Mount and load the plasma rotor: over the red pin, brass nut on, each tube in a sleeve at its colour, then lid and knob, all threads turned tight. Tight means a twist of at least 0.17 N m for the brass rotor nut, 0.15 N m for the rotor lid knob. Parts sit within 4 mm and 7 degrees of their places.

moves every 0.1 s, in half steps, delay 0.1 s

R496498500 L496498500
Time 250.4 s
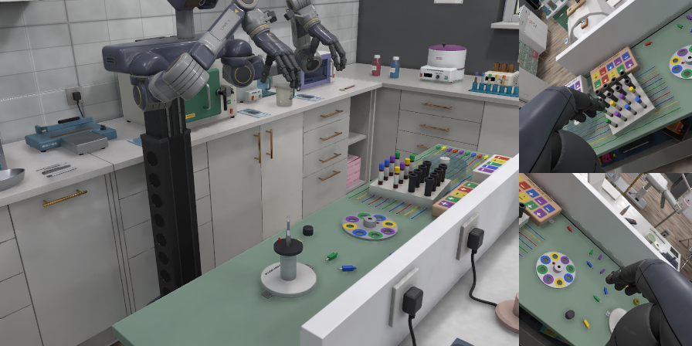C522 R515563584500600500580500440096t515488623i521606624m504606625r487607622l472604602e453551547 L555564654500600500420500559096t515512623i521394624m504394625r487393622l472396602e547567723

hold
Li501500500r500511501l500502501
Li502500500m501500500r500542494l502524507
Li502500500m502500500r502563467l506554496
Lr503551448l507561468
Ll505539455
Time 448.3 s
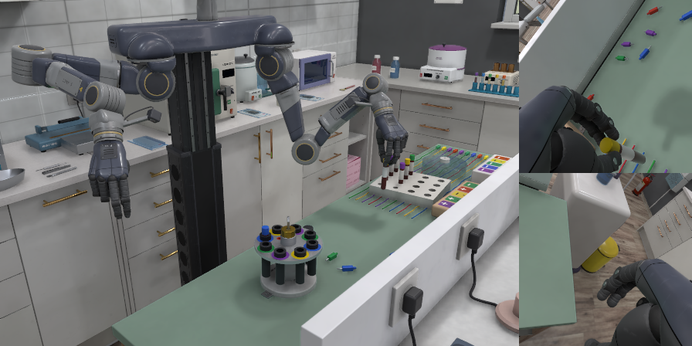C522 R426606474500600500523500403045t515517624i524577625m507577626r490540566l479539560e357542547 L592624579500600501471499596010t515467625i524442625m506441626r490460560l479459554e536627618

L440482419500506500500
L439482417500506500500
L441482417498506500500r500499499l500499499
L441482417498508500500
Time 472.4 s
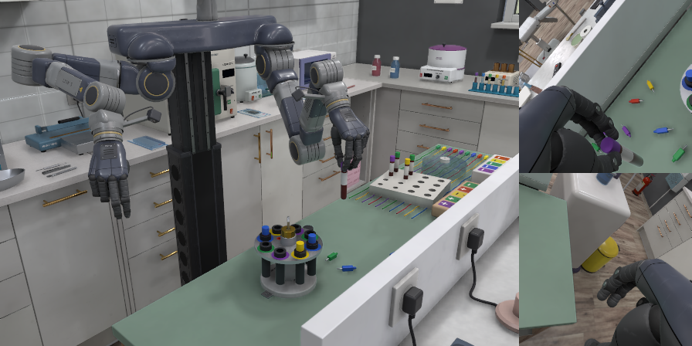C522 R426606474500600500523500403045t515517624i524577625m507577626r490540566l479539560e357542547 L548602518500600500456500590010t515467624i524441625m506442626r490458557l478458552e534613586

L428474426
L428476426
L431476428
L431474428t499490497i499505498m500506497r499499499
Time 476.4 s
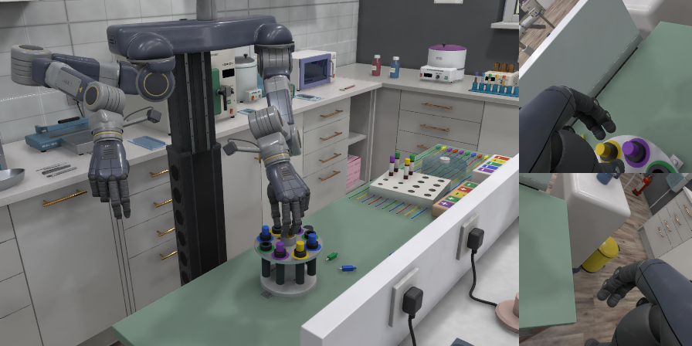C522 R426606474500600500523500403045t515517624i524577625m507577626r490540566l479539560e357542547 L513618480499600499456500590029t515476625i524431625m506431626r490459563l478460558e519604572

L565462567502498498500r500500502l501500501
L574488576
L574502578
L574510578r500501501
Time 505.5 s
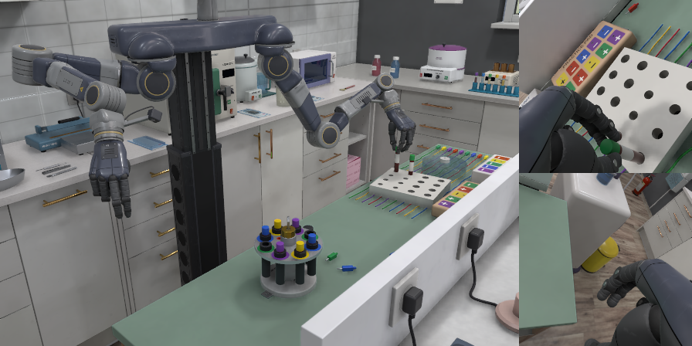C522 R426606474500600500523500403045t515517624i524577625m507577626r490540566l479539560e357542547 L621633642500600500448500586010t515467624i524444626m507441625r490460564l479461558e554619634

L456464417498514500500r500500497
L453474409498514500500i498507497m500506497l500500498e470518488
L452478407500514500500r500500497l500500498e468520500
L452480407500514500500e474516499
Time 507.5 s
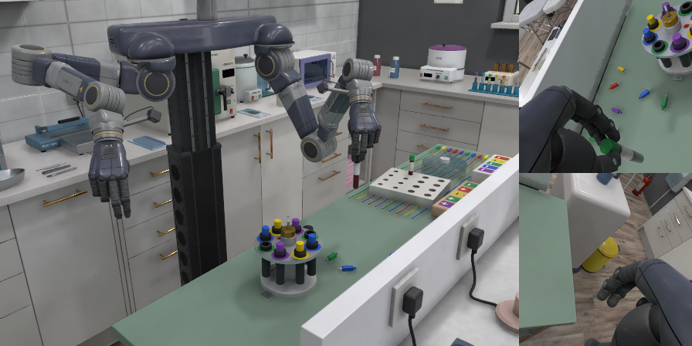C522 R426606474500600500523500403045t515517624i524577625m507577626r490540566l479539560e357542547 L561606543501600501501499600009t515467625i524444626m507441625r490457556l478458551e547618604

L429478428498514500500
L427478428498514500500
L425478429498514500500t503487496
L425478431500514500500
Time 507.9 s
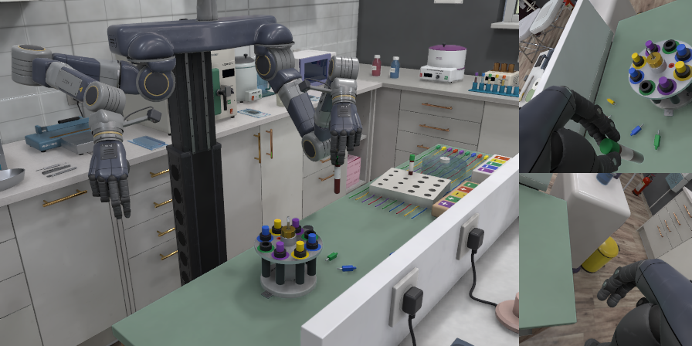C522 R426606474500600500523500403045t515517624i524577625m507577626r490540566l479539560e357542547 L545601526501600500512500599009t515467625i524444626m507441625r490457556l478458551e545612592

L427478430500514500500
L427478430498514502500
L425478431498514502500
L425478431498514500500
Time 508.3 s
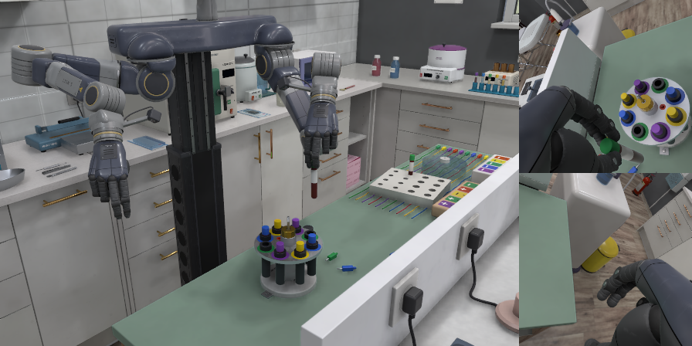C522 R426606474500600500523500403045t515517624i524577625m507577626r490540566l479539560e357542547 L528597510500600501523499597009t515467624i524444626m507441625r490457556l478458551e541604580

L427478430498516500500
L427484430498516500500
L429506434498514500500
L434530440498512500500
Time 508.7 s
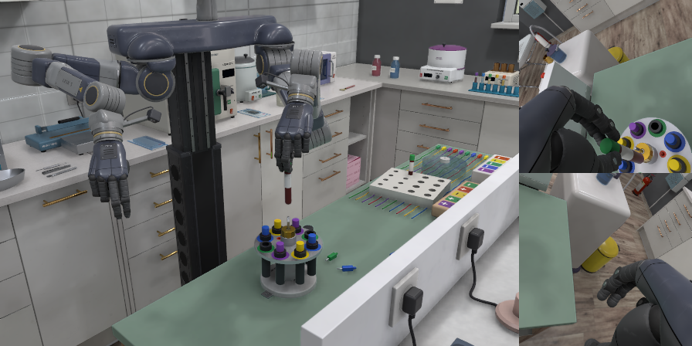C522 R426606474500600500523500403045t515517624i524577625m507577626r490540566l479539560e357542547 L511593493500600501535499594009t515467624i524444626m507441625r490457556l478458551e534594569

L454554457498508500500
L477566479498504500500
L493560493
L500544500
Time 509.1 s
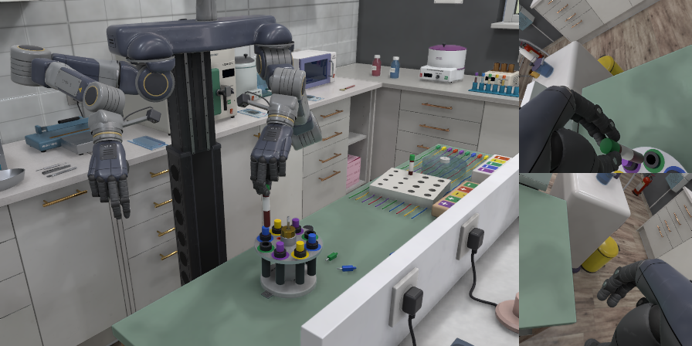C522 R426606474500600500523500403045t515517624i524577625m507577626r490540566l479539560e357542547 L502606484501600501540499592009t515467624i524444626m507441625r490457556l478458551e530597570

L500524504
L500506504498500500500
hold
hold
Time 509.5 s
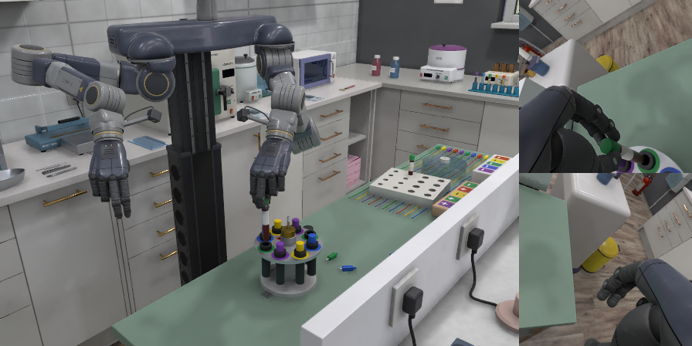C522 R426606474500600500523500403045t515517624i524577625m507577626r490540566l479539560e357542547 L502610484500600500540500592009t515467624i524444626m507441625r490457556l478458551e530599571

hold
hold
L503498506
L503496506
hold
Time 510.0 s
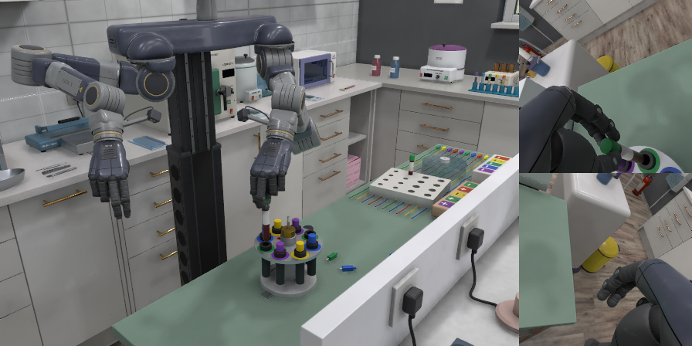C522 R426606474500600500523500403045t515517624i524577625m507577626r490540566l479539560e357542547 L502610485500600500540500592009t515467624i524444626m507441625r490457556l478458551e530599571

hold
hold
L500510504502500502500
L499522504502500504500
L499526504
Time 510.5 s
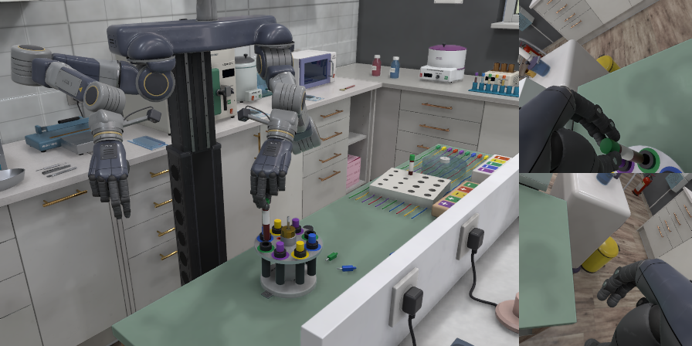C522 R426606474500600500523500403045t515517624i524577625m507577626r490540566l479539560e357542547 L502612485499600501540499592009t515467624i524444626m507441625r490457556l478458551e530600572

L500530504
L502544504
L502558504
L500562504
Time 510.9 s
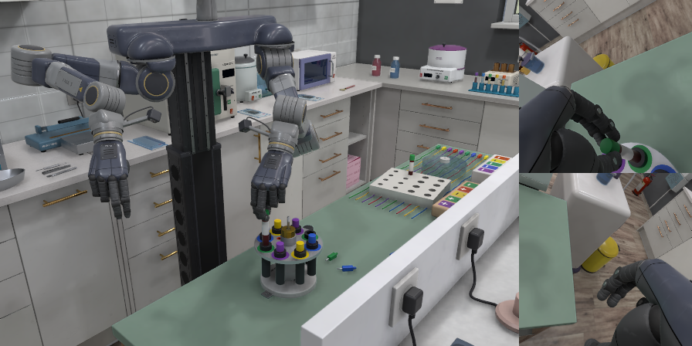C522 R426606474500600500523500403045t515517624i524577625m507577626r490540566l479539560e357542547 L502620485499600501540499592009t515467624i524444626m507441625r490457556l478458551e529605575

L500556502
L500542502
L500530504t501490497i499505498m500504499e505506507
L500516504t500497499i500502499m500501499
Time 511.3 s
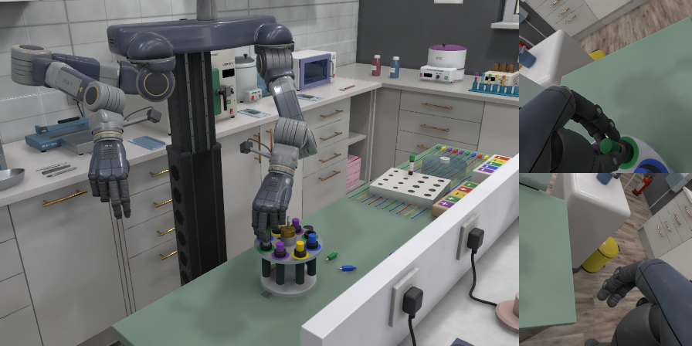C522 R426606474500600500523500403045t515517624i524577625m507577626r490540566l479539560e357542547 L502632485499600501540499592009t515467624i524444626m507441625r490457556l478458551e529608578

L500506504t500501500i500499500m500499500
Lt500502500i500498500m500498500
Lt500503500i500497500m500497500
Lt500504500i500496500m500496500
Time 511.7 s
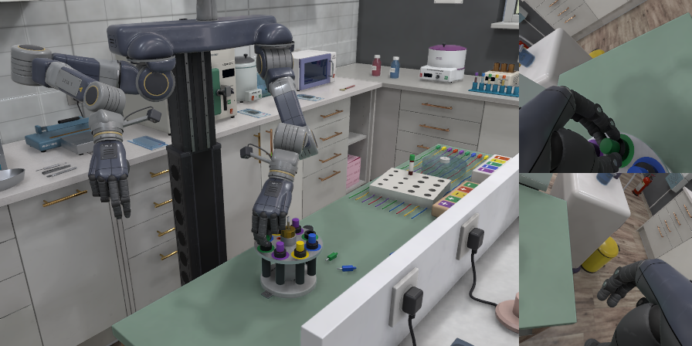C522 R426606474500600500523500403045t515517624i524577625m507577626r490540566l479539560e357542547 L502634485499600501540500592013t515469625i525442626m507439626r490457556l478458551e529608579

Lt500507500i499489500m500492500r500502504l500501501
Lt500505500r500501503l501503503
Li499494500r500502507l501502505
L500474504r500500504l500501503
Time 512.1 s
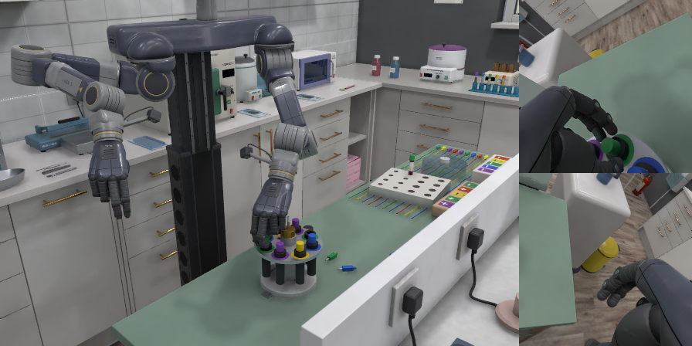C522 R426606474500600500523500403045t515517624i524577625m507577626r490540566l479539560e357542547 L502634485499600501540499592028t515475625i524432626m507432626r490458559l479460553e529608579

L503442506r500500504l500500502
L516422518498498498500r500500502l500500502
L533416536498494498500r500500502
L549432554500492498500r500500502
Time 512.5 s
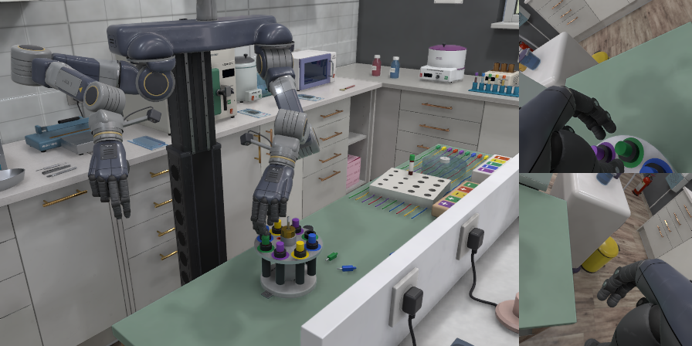C522 R426606474500600500523500403045t515517624i524577625m507577626r490540566l479539560e357542547 L504621487499600500538500592029t515476625i524431626m507431626r490459564l478461557e532606577

L565460571500490500500l500500502
L574488580502486500500r500501501
L576504581502486500500r500501501
L576510579502488500500l501500501
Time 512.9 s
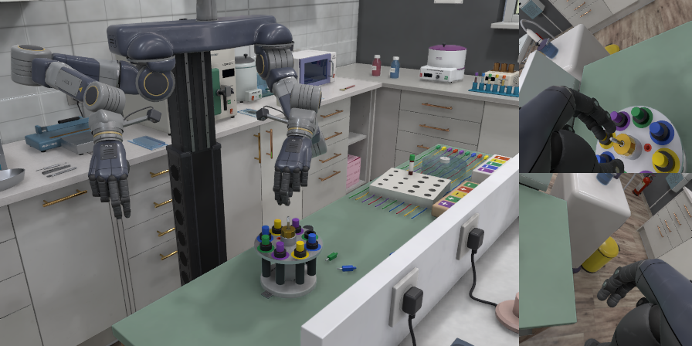C522 R426606474500600500523500403045t515517624i524577625m507577626r490540566l479539560e357542547 L519613502500600499530501595029t515476625i524431626m507431626r490459566l478461559e537612587

L576510579502488500500
L576512581502486500500
L576512581500486500500
L576512581500486500500
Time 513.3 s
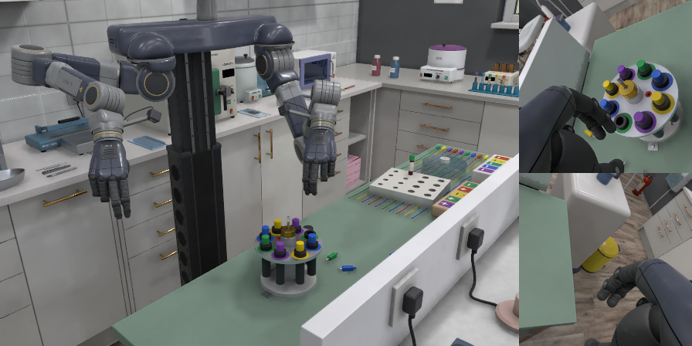C522 R426606474500600500523500403045t515517624i524577625m507577626r490540566l479539560e357542547 L536616519500600500520500598029t515476625i524431626m507431626r490460566l479461560e539620600

L575510582502486500500
L575510582502488500500
L575510582502488500500
L573510582502486500500
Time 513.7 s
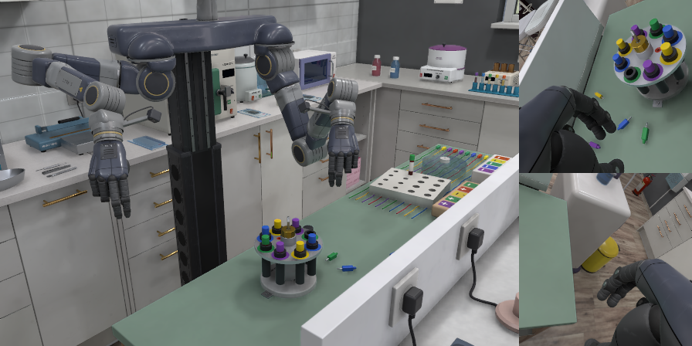C522 R426606474500600500523500403045t515517624i524577625m507577626r490540566l479539560e357542547 L553618537500600499510501600029t515476625i524431626m507431626r490460566l479461560e539624611

L573510582500486500500
L573510584500486500500
L571510584502486500500
L571510584502488500500
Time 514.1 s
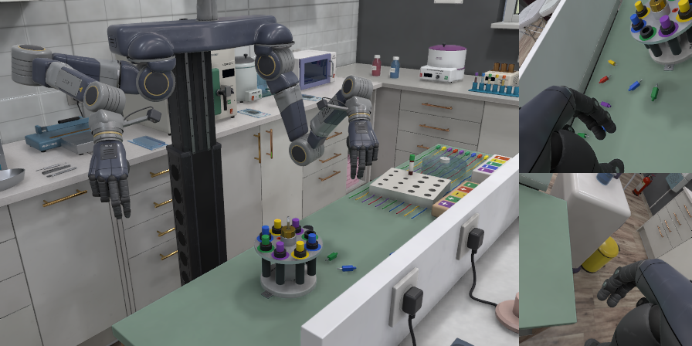C522 R426606474500600500523500403045t515517624i524577625m507577626r490540566l479539560e357542547 L569620555500600499498501600029t515476625i524431626m507431626r490460566l479461560e537627618

L571510584500488500500
L569510584500486500500
L569510586502486500500
L569510586502486500500
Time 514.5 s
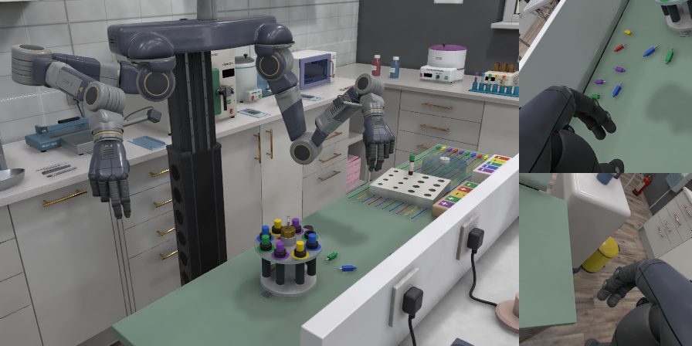C522 R426606474500600500523500403045t515517624i524577625m507577626r490540566l479539560e357542547 L585623574499600500488500599029t515476625i524431626m507431626r490460566l479461560e539627623

L567508586500486498500
L565508587500486498500
L565510587502486500500
L567510586502486500500
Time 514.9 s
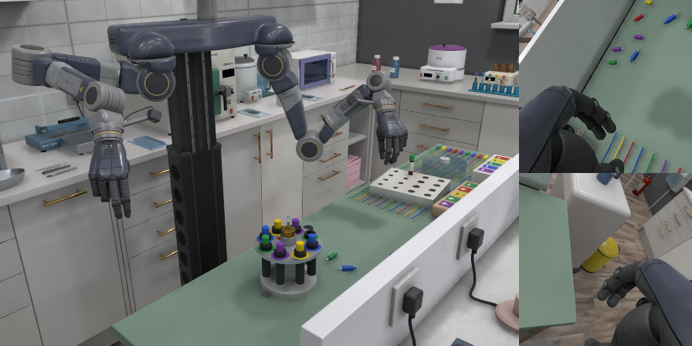C522 R426606474500600500523500403045t515517624i524577625m507577626r490540566l479539560e357542547 L600625593500600499478500597029t515476625i524431626m507431626r490460566l479461560e544625627

L567508586500486500500
L565510587500488498500
L565510587502488498500
L563508587502486500500
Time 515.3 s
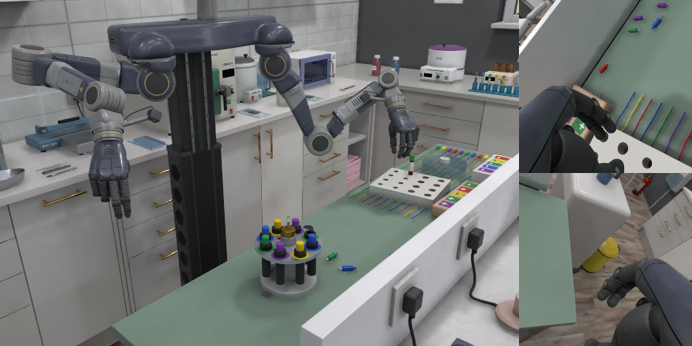C522 R426606474500600500523500403045t515517624i524577625m507577626r490540566l479539560e357542547 L615628612500600500468500595029t515476625i524431626m507431626r490460566l479461560e551621632

L563508587500486500500
L560510581500488498500
L553510572502488498500
L537514552502490500500
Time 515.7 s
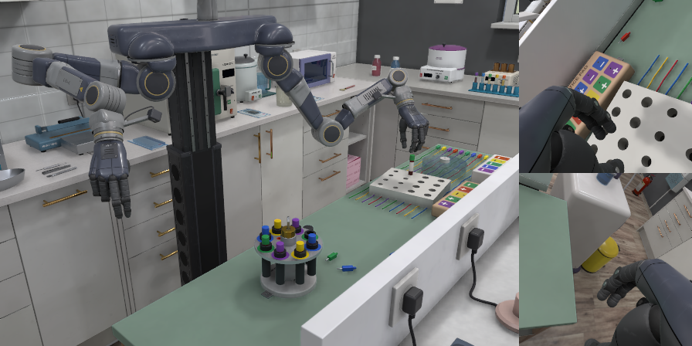C522 R426606474500600500523500403045t515517624i524577625m507577626r490540566l479539560e357542547 L629630630500600500459500591029t515476625i524431626m507431626r490460566l479461560e559615638

L520522528
L507520511
hold
L498500500500500498500
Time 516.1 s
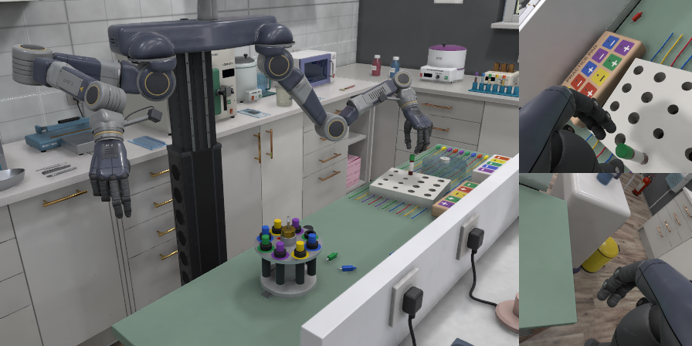C522 R426606474500600500523500403045t515517624i524577625m507577626r490540566l479539560e357542547 L633634636499600500456500590029t515476625i524431626m507431626r490460566l479461560e560614640

hold
hold
hold
hold
L496500499
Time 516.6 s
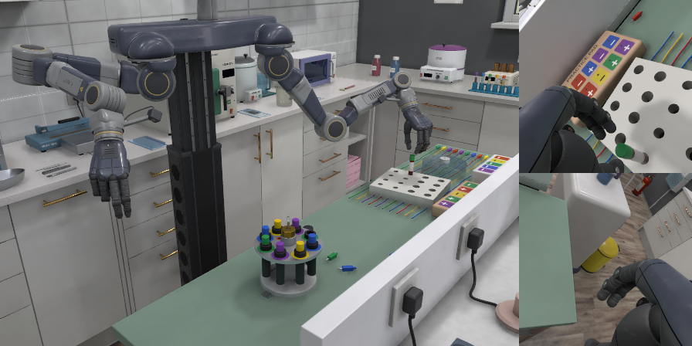C522 R426606474500600500523500403045t515517624i524577625m507577626r490540566l479539560e357542547 L633634636500600500456500590029t515476625i524431626m507431626r490460566l479461560e560614640

hold
hold
hold
L496516502
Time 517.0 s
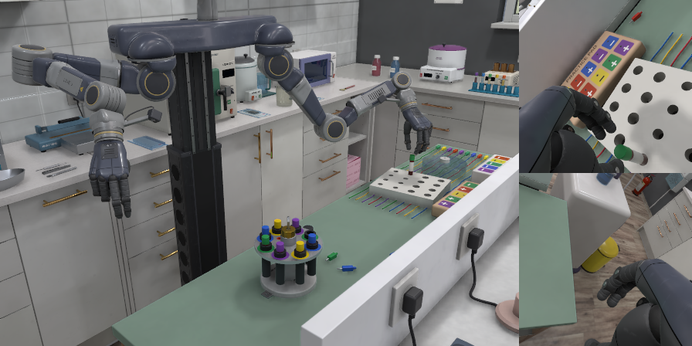C522 R426606474500600500523500403045t515517624i524577625m507577626r490540566l479539560e357542547 L633634635500600500456500590029t515476625i524431626m507431626r490460566l479461560e560614640

L496532502t500495500i500506500m500505500
L498534502t500494500m500506500
L498526502i500507500m500506500
L498514502t500495500i500507500m500506500
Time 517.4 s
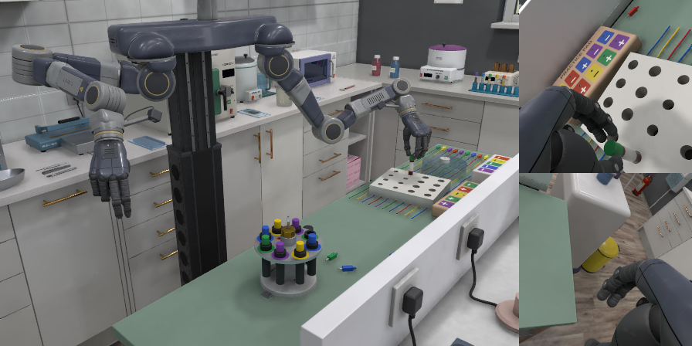C522 R426606474500600500523500403045t515517624i524577625m507577626r490540566l479539560e357542547 L633641635500600500456500590019t515470625i524437626m507437626r490460566l479461560e557616639

Lt500496500i500507500m500506500
Lt500495500i500507500m500506500
Lt500500499i500506499m500501499
L498494500t501494498i499503498m499502498l500500499
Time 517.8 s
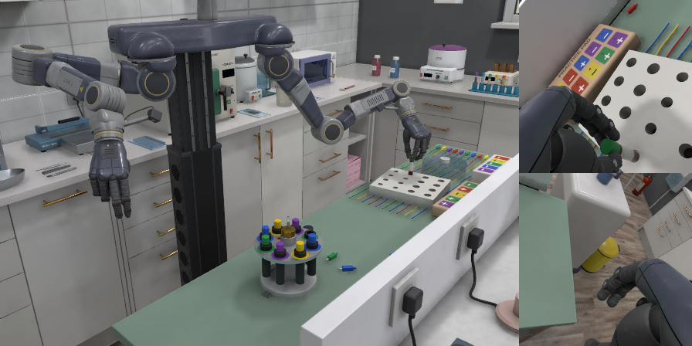C522 R426606474500600500523500403045t515517624i524577625m507577626r490540566l479539560e357542547 L633641636500600500456500590012t515469625i524444626m507441626r490460566l479461560e557616639

L500468500t501489497i499503498m499504498r500500497l500500498
L496442497t501487496i499503498l500500497
L476440473500506500500t501491498m500503499r500500497l501500497e504498500
L457452445500514500500m500504498r500500497
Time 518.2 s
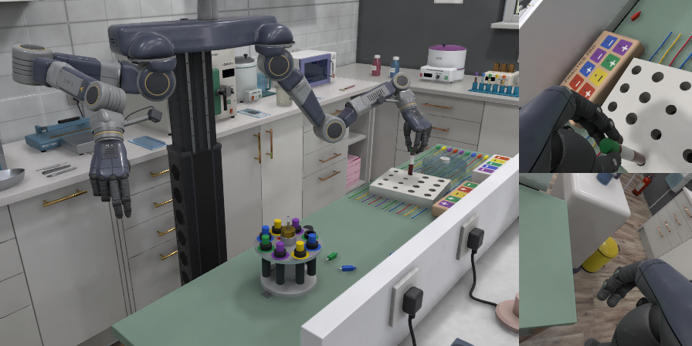C522 R426606474500600500523500403045t515517624i524577625m507577626r490540566l479539560e357542547 L631632633500600500457500590010t515467624i524443625m506441626r490460563l479461557e559615639

L443470426500518500500t501492498i499505498m500505498r500500497l501499498
L437480417500520500500t501490497i498506498r500500497l500500498
L435486417500520502500t501489497m500505498r500500497l500500498
L435486417498520502500l500500498
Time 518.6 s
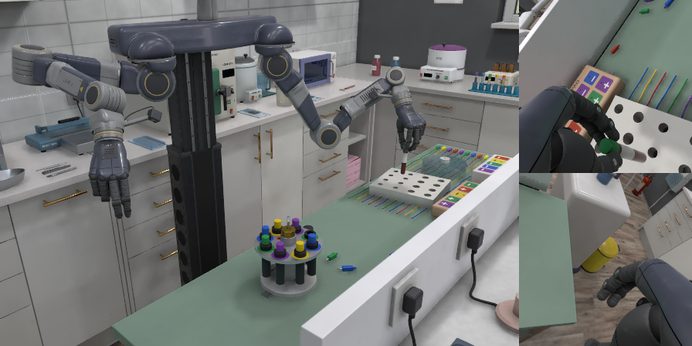C522 R426606474500600500523500403045t515517624i524577625m507577626r490540566l479539560e357542547 L617626615500600501471499596010t515467624i524443625m506441625r491460560l479461554e553620633

L435486417498520500500r500499497l500499498
L438486419498520500500l500499498
L438484419498520502500
L437484417500520502500r499499499l500499499
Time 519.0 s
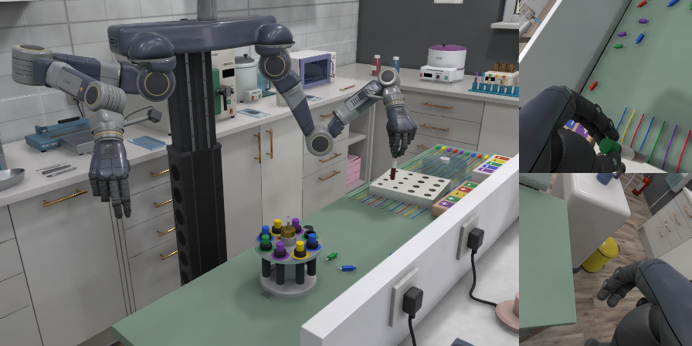C522 R426606474500600500523500403045t515517624i524577625m507577626r490540566l479539560e357542547 L603623596500600500486500599010t515467624i524443625m506441625r491459557l479460552e548623628

L435486417500520500500
L438486419498518500500
L438484419498518500500r500498499l500499499
L438484419500520500500
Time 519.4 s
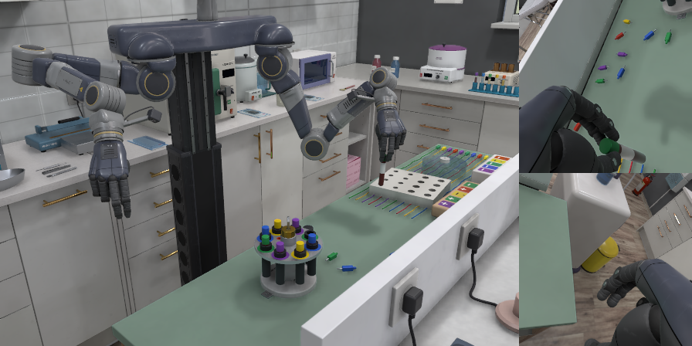C522 R426606474500600500523500403045t515517624i524577625m507577626r490540566l479539560e357542547 L589620577500600500501500600010t515467624i524443625m506441625r490458556l478459551e545624622

L438486419500520500500
L437486417498520502500
L438484419498520502500
L438484419498520500500
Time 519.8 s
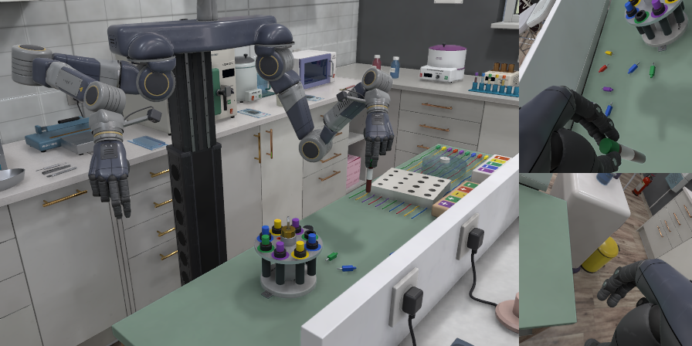C522 R426606474500600500523500403045t515517624i524577625m507577626r490540566l479539560e357542547 L575617558500600501517499599010t515467624i524443625m506441625r490457556l478458550e545623615

L438486419498520500500
L438486419498518500500
L438484419498518500500
L438484419500520500500
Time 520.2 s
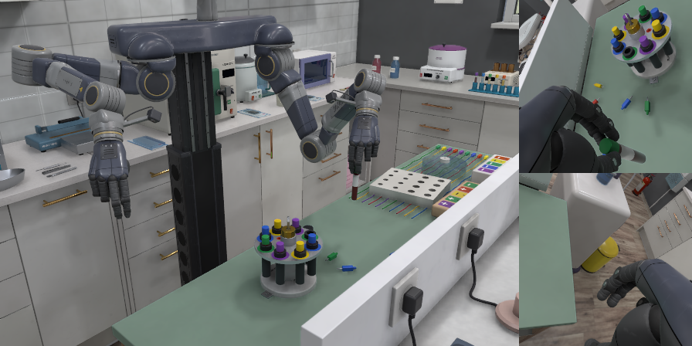C522 R426606474500600500523500403045t515517624i524577625m507577626r490540566l479539560e357542547 L561614539500600500531500595010t515467624i524443625m506441625r490457556l478458550e546619606

L438484419500520500500
L438484419498520500500
L438486421498520500500
L440486421498518500500
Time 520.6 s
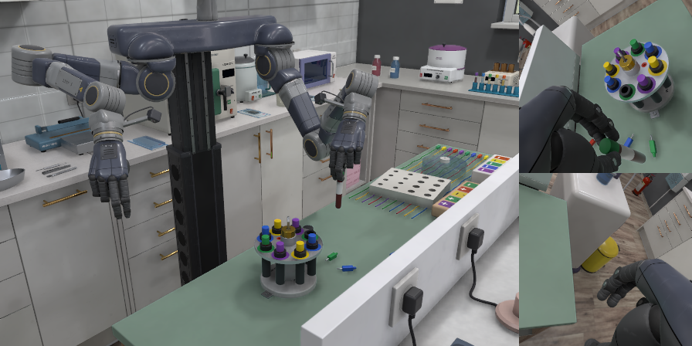C522 R426606474500600500523500403045t515517624i524577625m507577626r490540566l479539560e357542547 L547611520500600501546499589010t515467624i524443625m506441625r490457556l478458550e547612594

L438484419498518500500
L440484421498520500500
L445486428498518500500
L454490441498514500500
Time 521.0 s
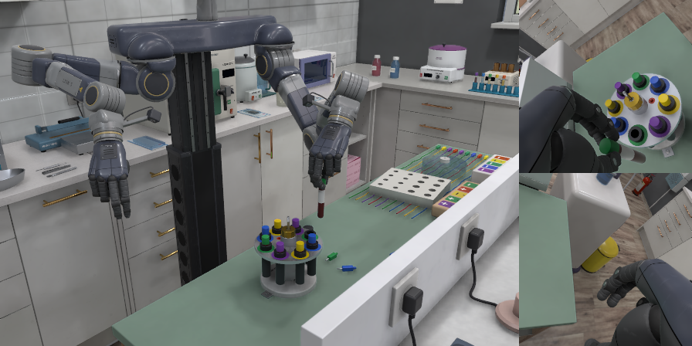C522 R426606474500600500523500403045t515517624i524577625m507577626r490540566l479539560e357542547 L533608502500600501558499581010t515467624i524443625m506441625r490457556l478458550e545603581

L471504461498510500500
L486518482
L496514497
L500504504498500500500
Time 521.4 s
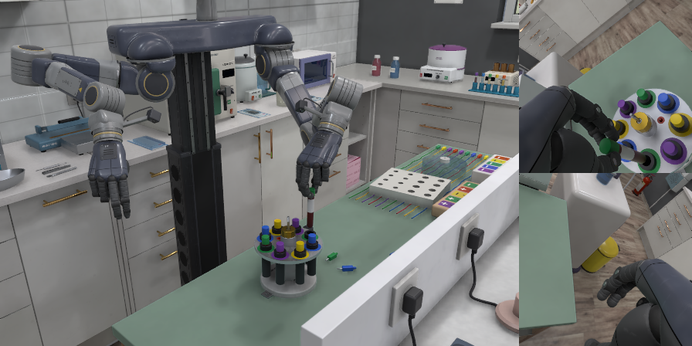C522 R426606474500600500523500403045t515517624i524577625m507577626r490540566l479539560e357542547 L528610496500600501562499578010t515467624i524443625m506441625r490457556l478458550e543601578

hold
hold
L500498502
hold
L500504504498500500500
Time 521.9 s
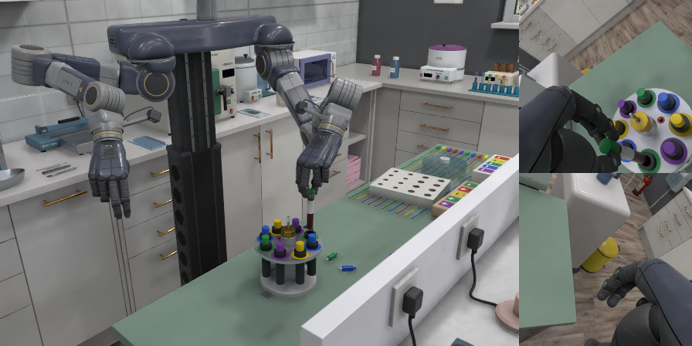C522 R426606474500600500523500403045t515517624i524577625m507577626r490540566l479539560e357542547 L528610496500600500562500578010t515467624i524443625m506441625r490457556l478458550e542601578

L501514508496500499500
L501522510
L501526506
L500538502
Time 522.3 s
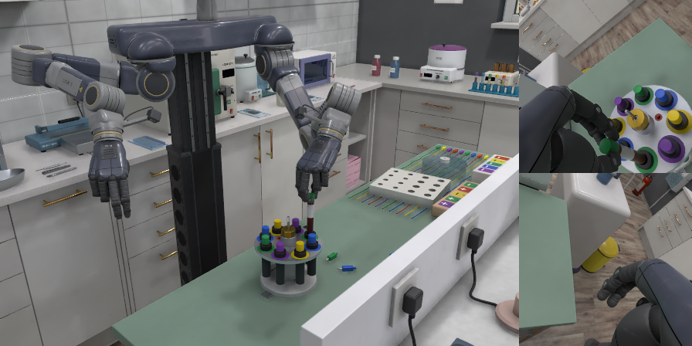C522 R426606474500600500523500403045t515517624i524577625m507577626r490540566l479539560e357542547 L529615497501600498562501578010t515467624i524443625m506441625r490457556l478458550e542604580

L500552502
L500560504
L500560504t500489496m500506497
L500552504
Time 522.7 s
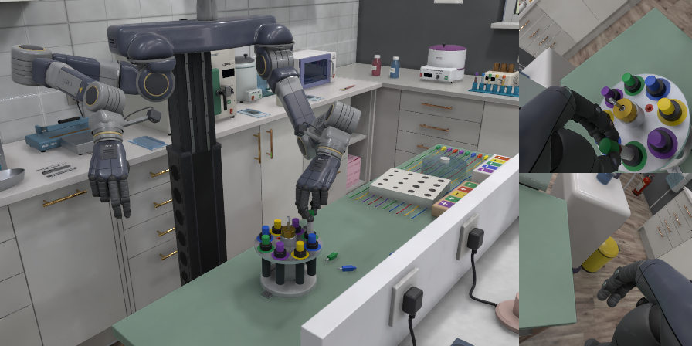C522 R426606474500600500523500403045t515517624i524577625m507577626r490540566l479539560e357542547 L528627496501600499562501578010t515467624i524443625m507441625r490457556l478458550e540609584

L500538504
L500524504t500494499i500503499m499503499
L500510502t501500500i500499500m500500501
Lt500501500i500498500m500498500
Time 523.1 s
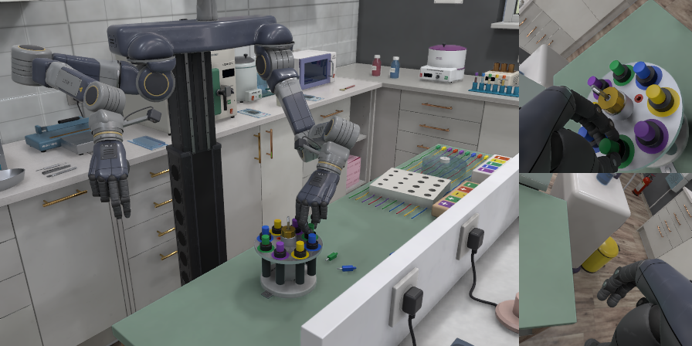C522 R426606474500600500523500403045t515517624i524577625m507577626r490540566l479539560e357542547 L529634497501600498562501578011t514468624i524443625m506441626r490457556l478458550e539611586

Lt500502500i500497500m500497500
Lt500503500i500496500m500496500
Lt500507500i500490500m500491500r500501502l500501501
Lt500506500r500504504l501502505
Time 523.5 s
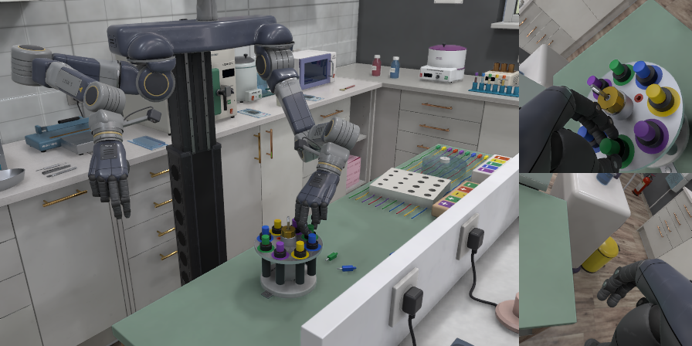C522 R426606474500600500523500403045t515517624i524577625m507577626r490540566l479539560e357542547 L528634496501600498562501578020t514472624i524437625m507436626r490457556l478458551e539611586

Lm500495500r500501505l500502504
Lm500499500r500501503l501502506
L503498506t501500500r500499504
Ll501500504
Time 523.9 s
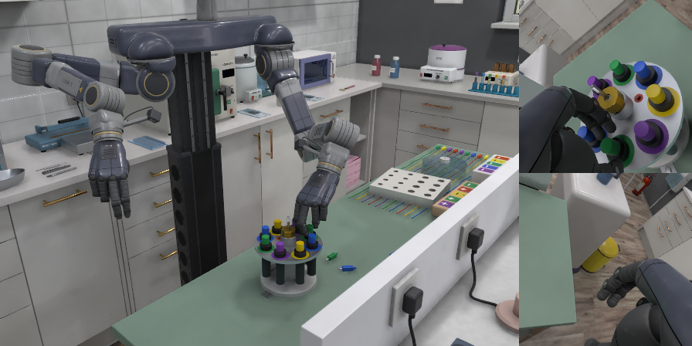C522 R426606474500600500523500403045t515517624i524577625m507577626r490540566l479539560e357542547 L529633497501600498562501578029t514475624i524431625m507431626r490459561l479461557e539612586

Lr500499503l500500502
Lr500500502
Ll500500501
L500494504r500501501
L505470509500494502500r500501501
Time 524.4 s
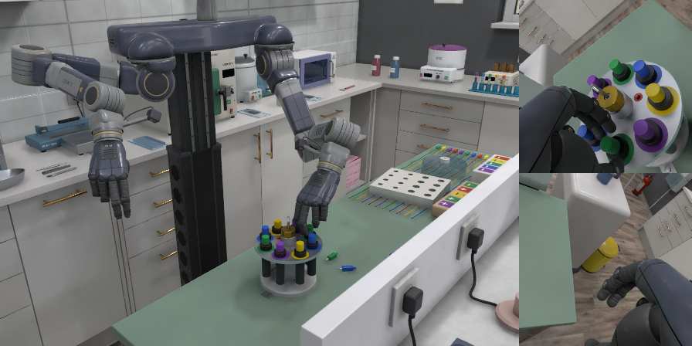C522 R426606474500600500523500403045t515517624i524577625m507577626r490540566l479539560e357542547 L529633497501600499562501578029t515475624i524431625m507431626r490459565l479461560e539612586

L517448520502486502500t500504500i500496500m500496500
L540462545502478502500t500509500i500491500m500491500
L559486571502470500500
L571502584502466500500
